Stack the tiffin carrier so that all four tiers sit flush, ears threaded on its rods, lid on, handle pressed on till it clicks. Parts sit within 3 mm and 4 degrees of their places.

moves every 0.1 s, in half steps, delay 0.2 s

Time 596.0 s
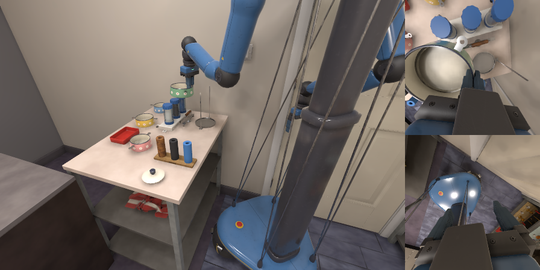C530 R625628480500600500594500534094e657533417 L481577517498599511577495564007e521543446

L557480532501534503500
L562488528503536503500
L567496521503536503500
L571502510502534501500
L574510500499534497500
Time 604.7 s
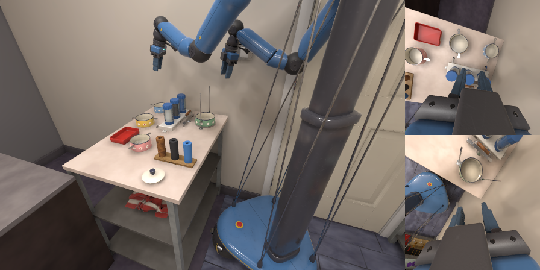C530 R523559518483597518456476587042e598537477 L425552537473595513521493598030e492520472

R424448524503464503500 L418440510500468506500
R424446524502464505500 L432448508501472504500
R424446524502464507500 L447460505501478504500
R426446523502464507500 L472478503
R426446523504464506500 L491492501
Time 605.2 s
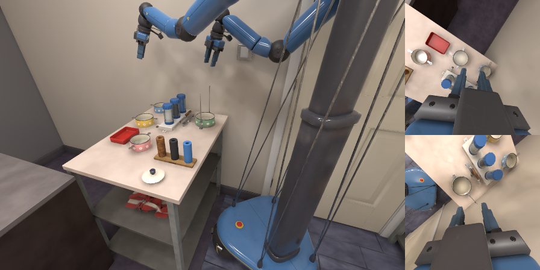C530 R502544525474596513430472566042e581524487 L405538539466594504493494600030e479500481

R426448523502466505500 L500498500
R424448523502466507500
R431452521502468507500 L503500499500498500500
R443460518501472504500
R467476510499484504500
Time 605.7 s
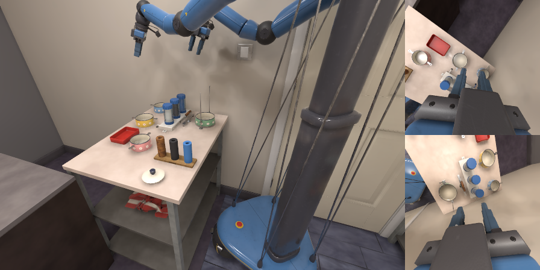C530 R481530531466594504414467539042e567505495 L404537539465594503492494599030e478499481

hold
hold
R503498499502500501500
hold
hold
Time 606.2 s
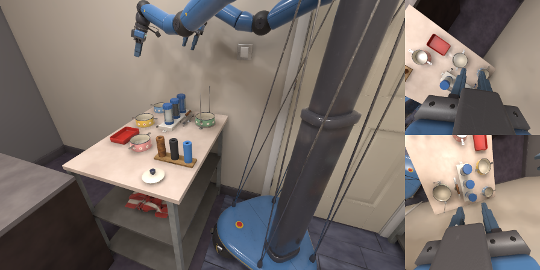C530 R477527533465593502412466532042e564499497 L404537539465594503491494599030e478499481

hold
R500504500 L500504500
R502510501e500510500 L500510500e500510500
R502518501e500520500 L500518500e500520500
R500526500e500528500 L500524500e500528500
